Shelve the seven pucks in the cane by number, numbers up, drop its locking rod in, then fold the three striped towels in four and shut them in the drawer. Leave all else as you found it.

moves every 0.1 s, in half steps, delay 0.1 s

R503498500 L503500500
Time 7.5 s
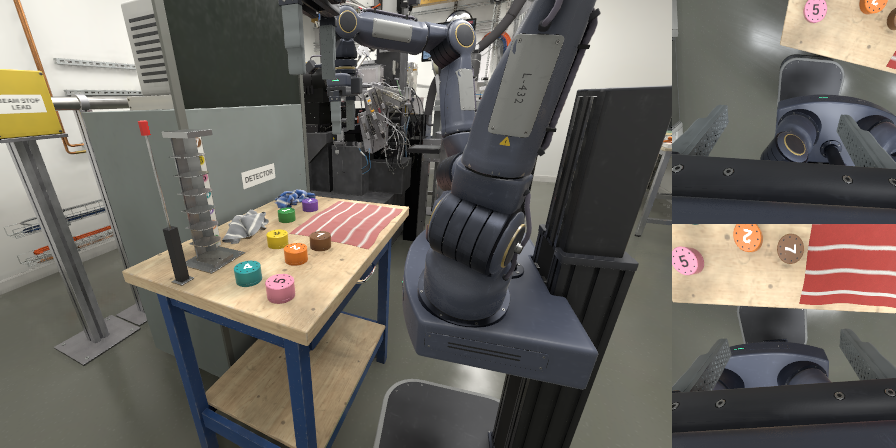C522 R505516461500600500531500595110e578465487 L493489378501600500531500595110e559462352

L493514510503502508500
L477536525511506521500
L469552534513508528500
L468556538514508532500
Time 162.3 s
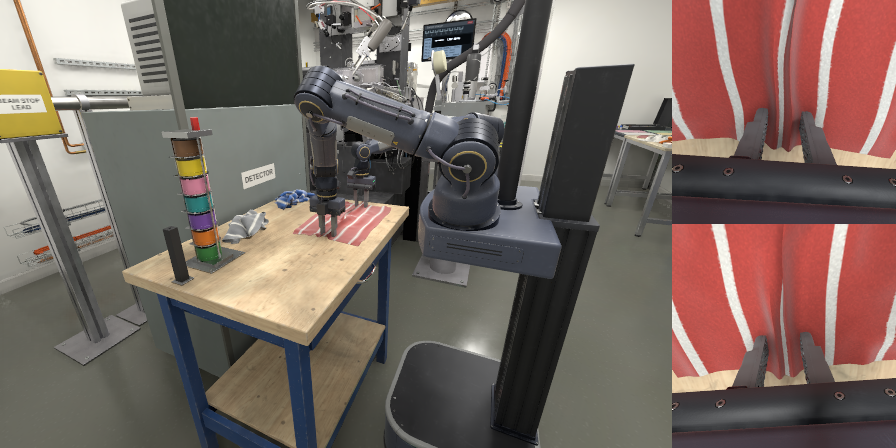C522 R524603569500600500410500544032e596525590 L490603495500600500589500455031e492494435

hold
hold
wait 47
R501504499501500499513 L503504497500500500513
hold
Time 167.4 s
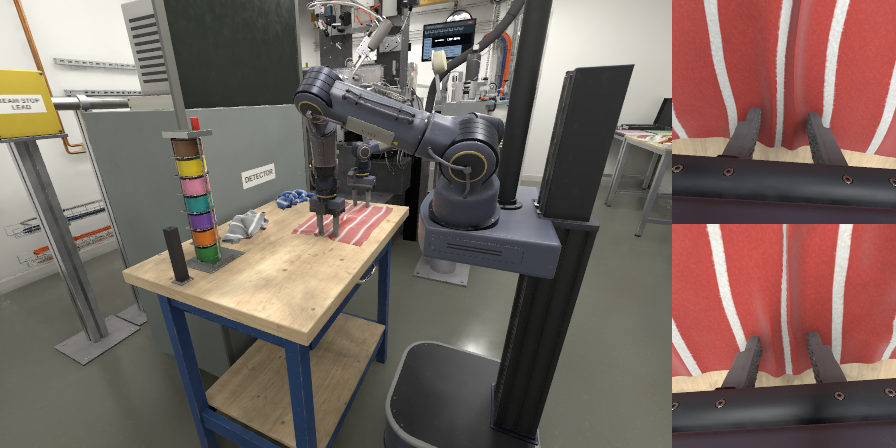C522 R524603569500600500410500544045e597524590 L490603495500600500589500455045e492494435

hold
hold
hold
hold
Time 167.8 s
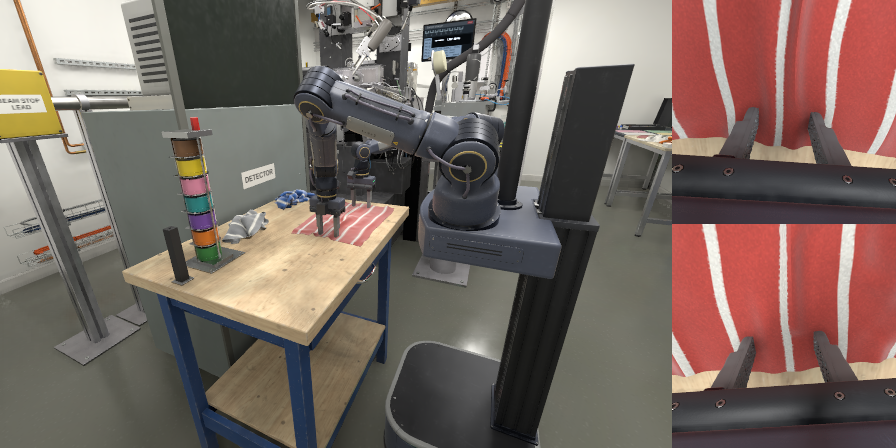C522 R524603569500600500410500544058e596524590 L491603495500600500589500455056e492494435

R503504497500502500514 L501504499500500500514
hold
L503504497
hold
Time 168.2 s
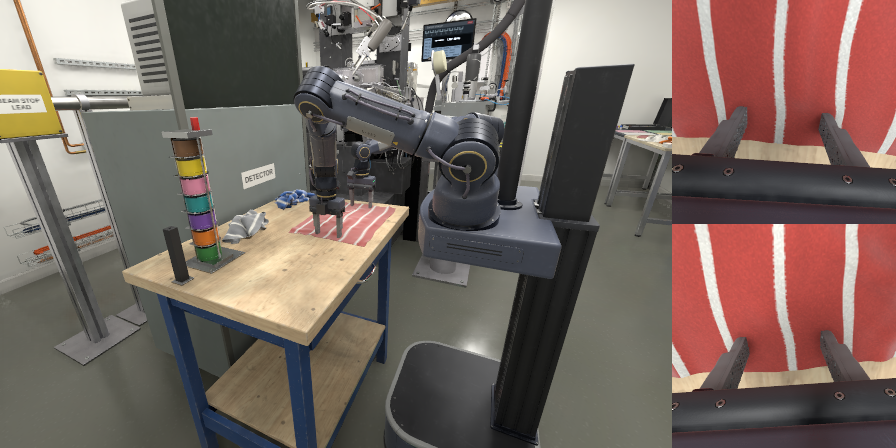C522 R524603569500600500411500545072e596524590 L490603495500600500589500455072e492494435

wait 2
R501500499 L503500497
R501490499e504502501 L503490497
R501486499500500500490 L503486497500498500490
R503490497500500500478 L501490499500498500478
L501496499
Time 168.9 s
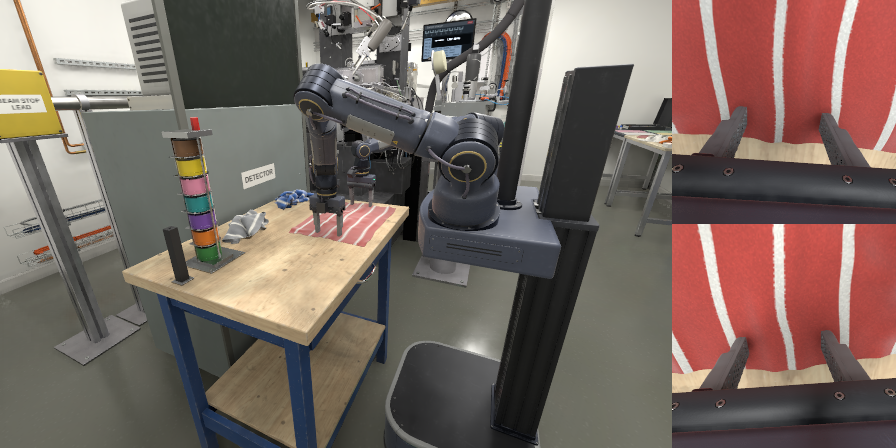C522 R524602569500600500411500545071e597524590 L491602495500600500590500456065e492493435

hold
hold
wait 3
R501502499 L500502497
R501506499 L500506497
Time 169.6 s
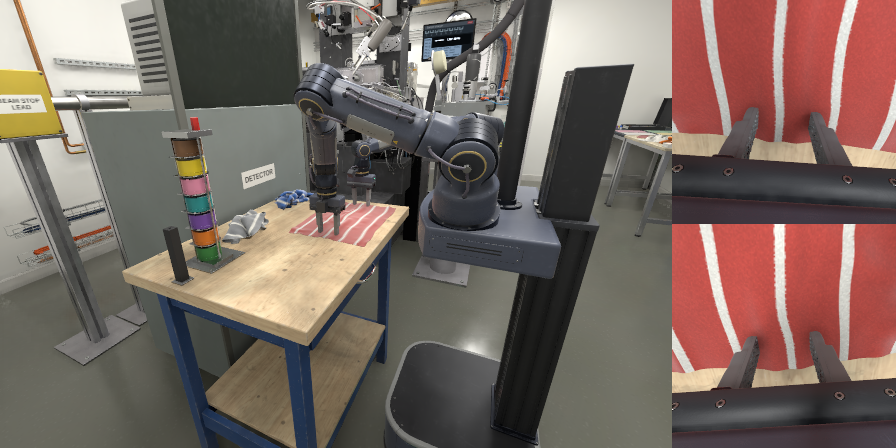C522 R524602569500600500411500545050e597524590 L491602495500600500590500456050e492493435

R501508499 L501510499
R501510499 L501510499
R501508499 L501508499
hold
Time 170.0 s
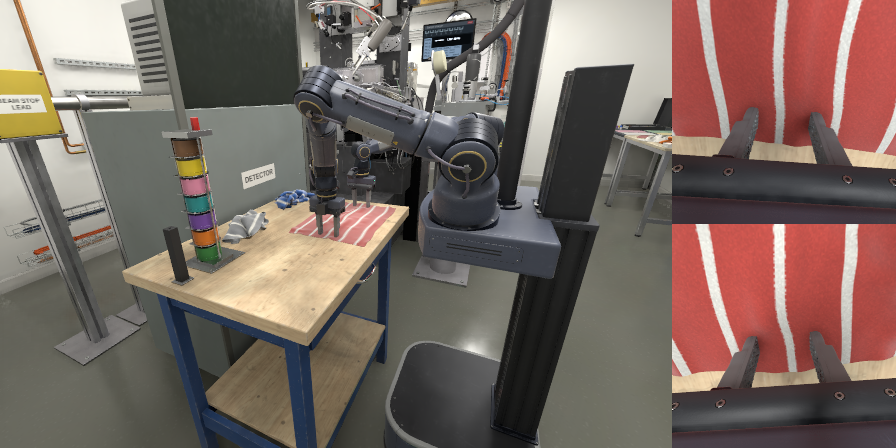C522 R524603569500600500411500545050e596525590 L490603495500600500590500456050e492494435

hold
R499504499500500500493 L500504500500500500493
R497504500500500500490 L497504500501500501490
R494504500500500500490 L496504502501500501490
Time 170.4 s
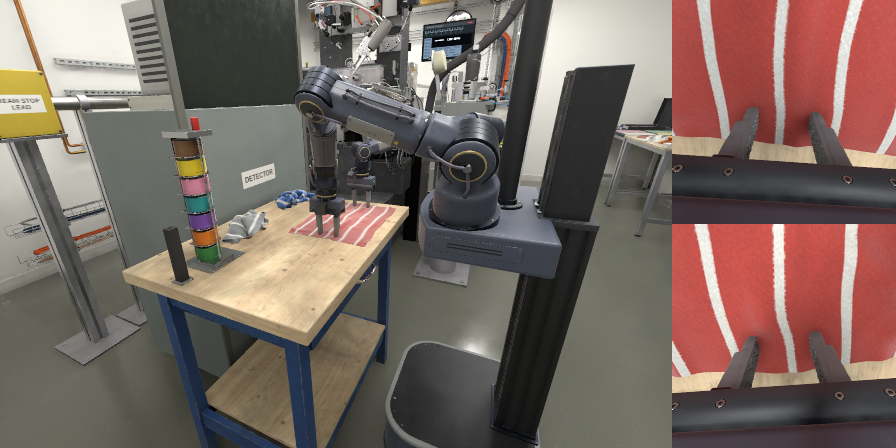C522 R524603569500600500411500545050e596525590 L490603495500600500590500456050e492494435

R494504500500500500490 L493504502500500500490
R494504503500500500490 L493504502500502500490
R494504503500500500490 L493504502500502500490
R496504502500500500490 L494504500501500501490
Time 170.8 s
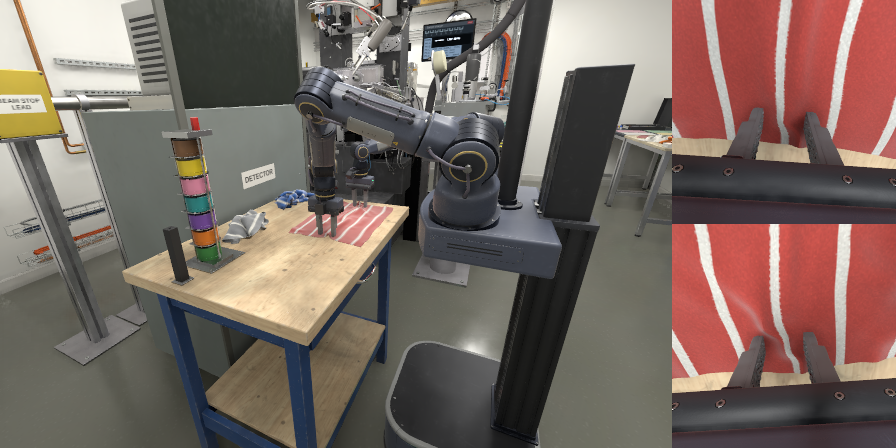C522 R522603570500600500410500545030e595525590 L489603496500600500589500455040e491495436

R496504502500500500490 L496504502
R496504502 L494504500
R496504502500500500492 L493504502500500500490
R496504502 L493504502500500500490
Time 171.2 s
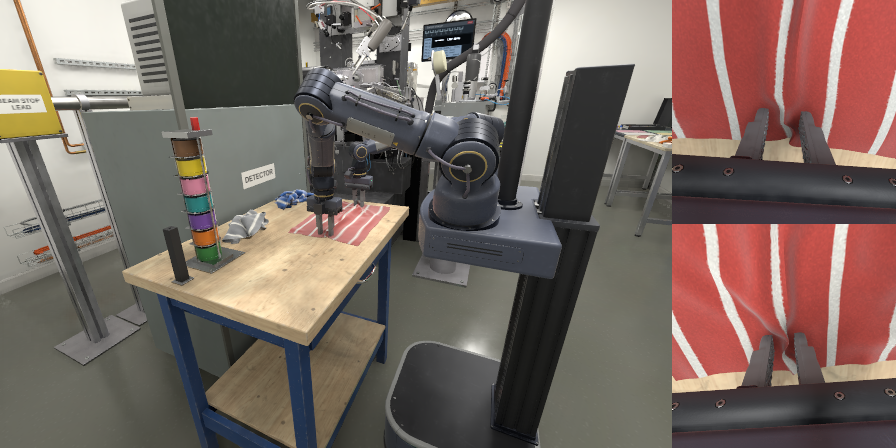C522 R521603570500600500410500545014e594525590 L488603496500600500590500456030e491495436

R496504502500500500495 L494504500500500500490
R494504503 L496504502500500500490
R496504502500500500495 L494504500501500501490
R494504503 L494504500501500501490
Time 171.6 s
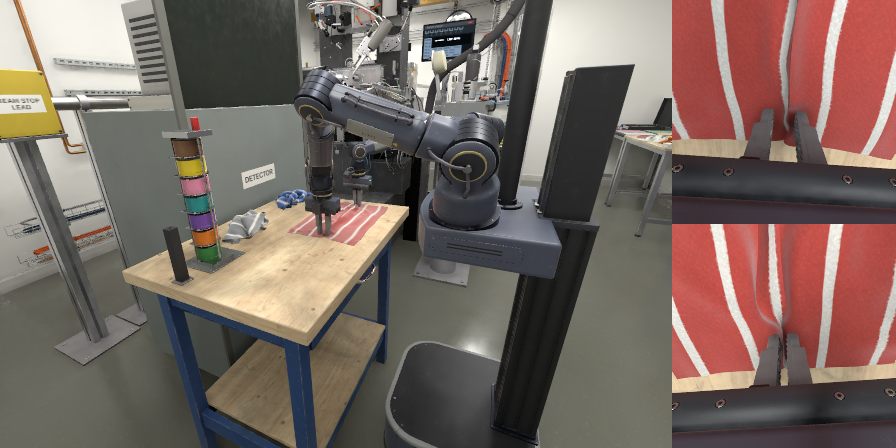C522 R520603571500600500410500544002e593525589 L487603497500600500590500456020e491496436

R494504503 L494504500500500500490
hold
L500504500500500500494
L501504499500500500494
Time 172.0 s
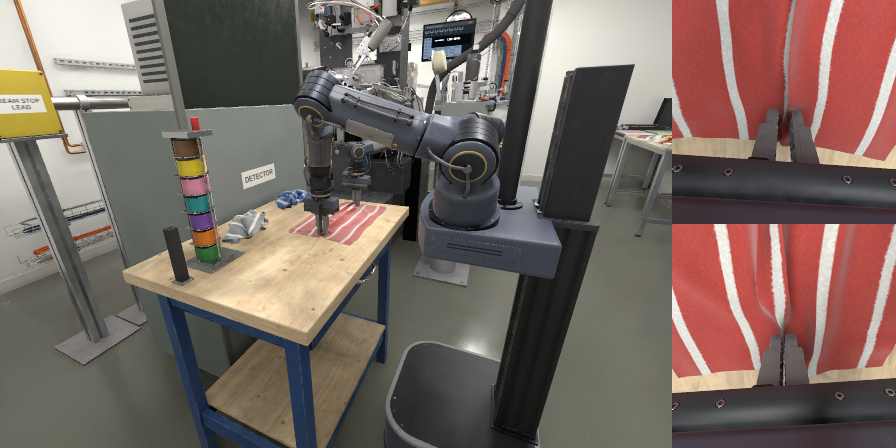C522 R519603571500600500410500544002e592525589 L486603498500600500590500456011e491496436

L501504499500500500494
hold
hold
hold
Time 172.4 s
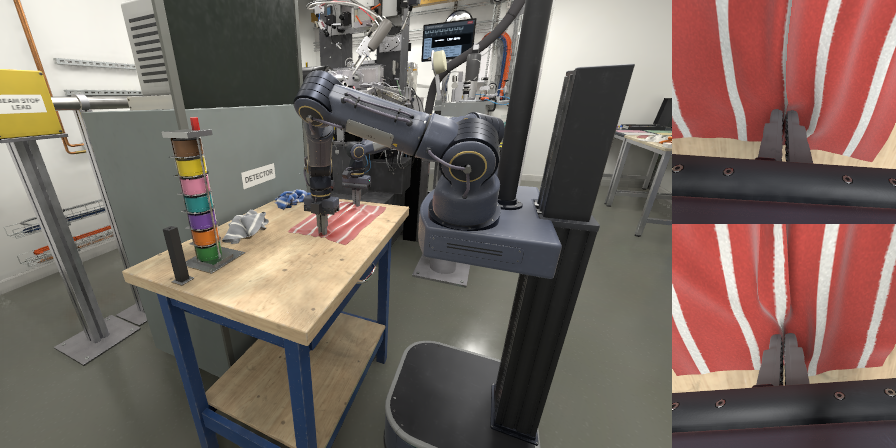C522 R519603571500600500410500544002e592525589 L486603498500600500590500456003e491496437

hold
R499482499e500498500 L499482499
R497460500e500486500 L499458499e502482483
R496446499e499474499 L499444499e501492487
R494444495e494472497 L494442497e508474483
